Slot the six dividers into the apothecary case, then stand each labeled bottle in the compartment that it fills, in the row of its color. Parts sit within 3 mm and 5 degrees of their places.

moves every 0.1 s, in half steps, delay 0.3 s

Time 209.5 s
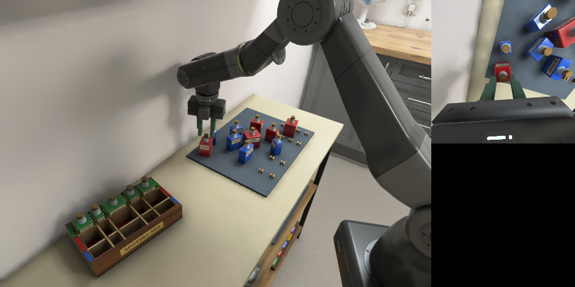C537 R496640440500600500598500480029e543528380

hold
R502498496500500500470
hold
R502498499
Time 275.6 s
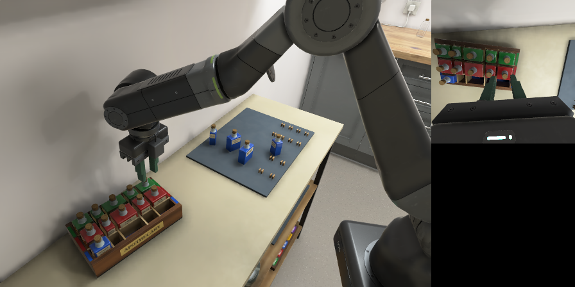C537 R465627384495600503552500586030e538518348

R553498598502482503500
R552498596502482503500
R552496596502482503500
R555498596501484502500
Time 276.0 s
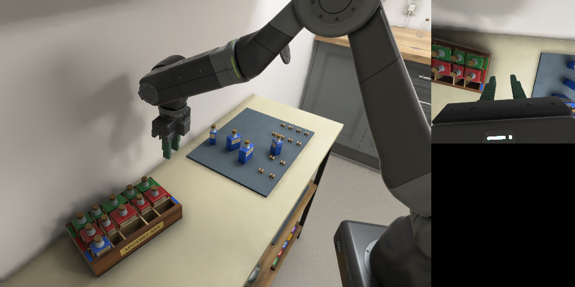C537 R475627403491600503541500591030e542517356

R555500596501484502500
R554502595501486502500
R552504593502488499500
R549510586502488499500
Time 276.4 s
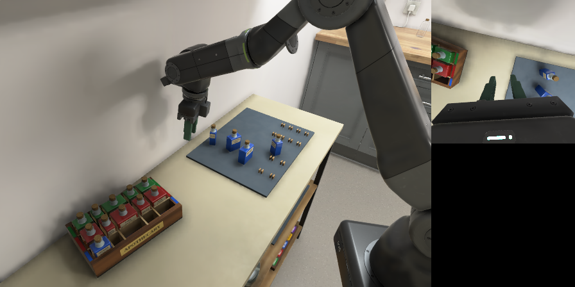C537 R486627424489599503528501596030e547518367

R544514575501490502500
R535520556
R524522542502498499500
R513522520502498499500
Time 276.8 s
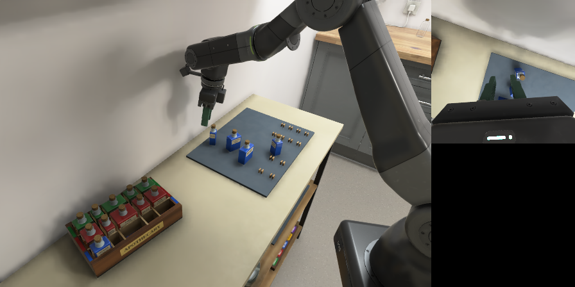C537 R497628445488599502518500598030e550522379

R505516506
R503508498
hold
R502498499
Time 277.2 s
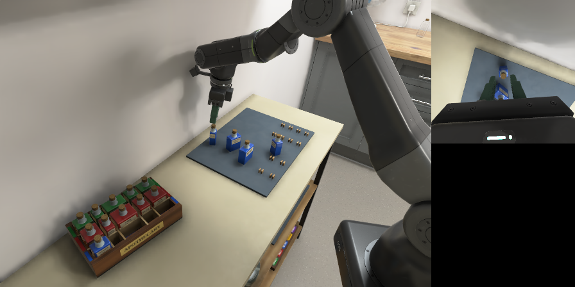C537 R502633455488599502515500599030e551527386

hold
hold
hold
R502496496
R501496494
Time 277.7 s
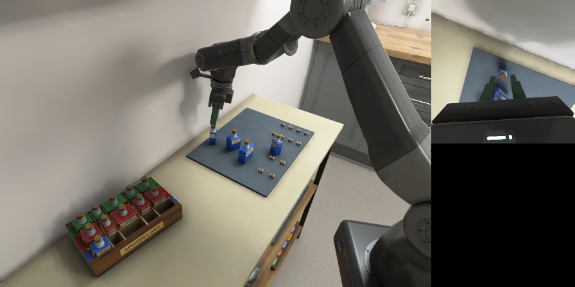C537 R502635455488599502515500599030e551527387

hold
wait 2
R503510498
R502524496
R500530497
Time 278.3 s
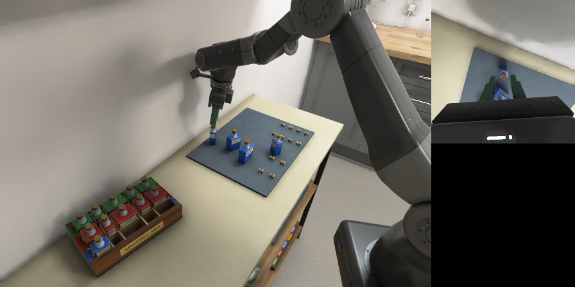C537 R502635455488599502515500599030e551527387

R500530497
R503524498
R502514499
R502504499
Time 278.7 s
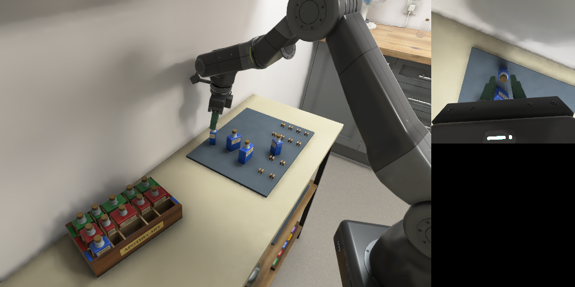C537 R502640455488599502515500599030e549529388

hold
R502498496500500500470
hold
hold
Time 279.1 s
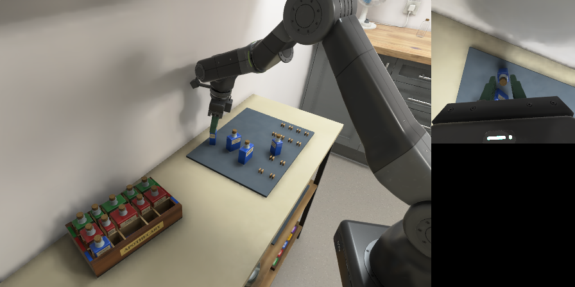C537 R502643455488599502515500599030e548531389

hold
R502498499
hold
hold
hold
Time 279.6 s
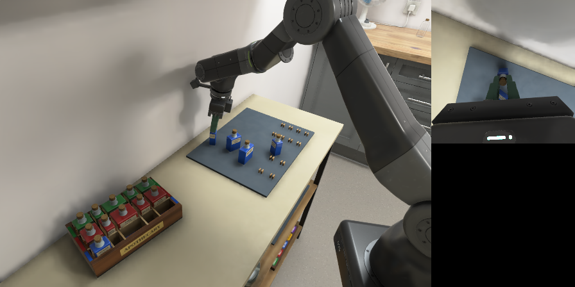C537 R502643455488599502515500599014e548531389

R502480499
R500462497
R496442485500498500500
R487434470500496500500
R472436443500492500500
R462448419500486500500
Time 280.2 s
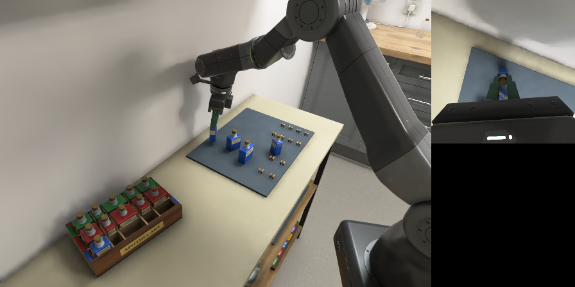C537 R502638454488599502515500599014e549529388

R455460406500482500500
R452470403500478500500
R452478403500476500500
R453480400500474500500
